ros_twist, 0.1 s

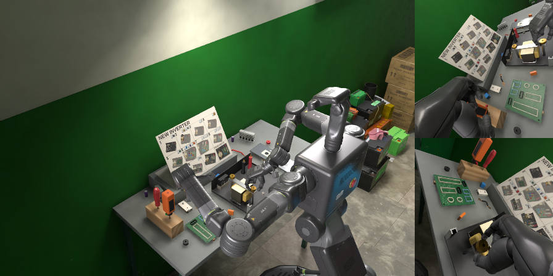R 297 73 117, 1 -1 -100, 79 61 0, 18, tips 16 24 124, 15 69 125, 7 44 67, -10 41 60, -22 40 54. L 357 430 274, 0 0 -100, -75 66 0, 20, tips 17 -22 107, 17 -72 108, 6 -43 74, -10 -40 66, -21 -39 59. Base. Camera -526 1189 1375, 58 -57 -57, -70 -71 -1

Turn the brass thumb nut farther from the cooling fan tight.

right_twist: {linear: {x: -0.001, y: -0.004, z: 0.003}, angular: {x: 0.01, y: 0.02, z: 1.84}}
right_gripper: {position: 0.019}
right_thumb: {thumb_x: 0.000, thumb_y: 0.000, thumb_z: 0.000}
right_index: {index_x: 0.000, index_y: 0.000, index_z: 0.000}
right_middle: {middle_x: 0.000, middle_y: -0.003, middle_z: 0.018}
right_ring: {ring_x: 0.000, ring_y: 0.000, ring_z: 0.000}
right_little: {little_x: 0.000, little_y: 0.000, little_z: 0.000}
left_twist: {linear: {x: 0.000, y: 0.000, z: 0.000}, angular: {x: 0.00, y: 0.00, z: 0.00}}
left_gripper: {position: 0.021}
left_thumb: {thumb_x: 0.000, thumb_y: 0.000, thumb_z: 0.000}
left_index: {index_x: 0.000, index_y: 0.000, index_z: 0.000}
left_middle: {middle_x: 0.000, middle_y: 0.000, middle_z: 0.000}
left_ring: {ring_x: 0.000, ring_y: 0.000, ring_z: 0.000}
left_little: {little_x: 0.000, little_y: 0.000, little_z: 0.000}
cmd_vel: {linear: {x: 0.000, y: 0.000}, angular: {z: 0.00}}
